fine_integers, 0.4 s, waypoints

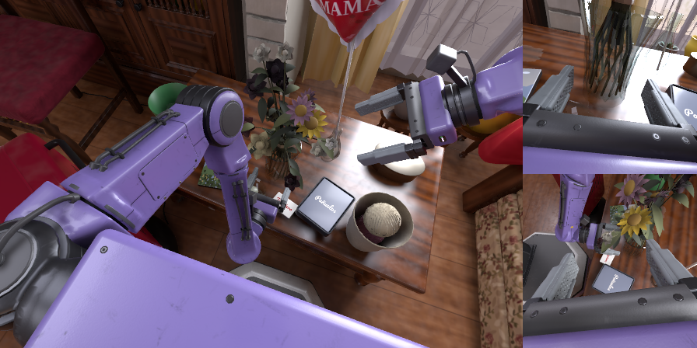R 437 -61 731, -11 74 -67, 97 23 9, 94. L 441 102 438, 99 -4 -14, -4 -100 -1, 94. Camera 111 21 1099, 45 15 -88, 33 -95 0
43659,-6107,73069,-14747,-19369,-7591,9400,44097,10208,43827,23518,-575,20459,9390

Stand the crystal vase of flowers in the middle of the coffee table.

43653,-6096,73076,-14752,-19368,-7595,9400,51946,10163,43060,23525,-569,20455,9390
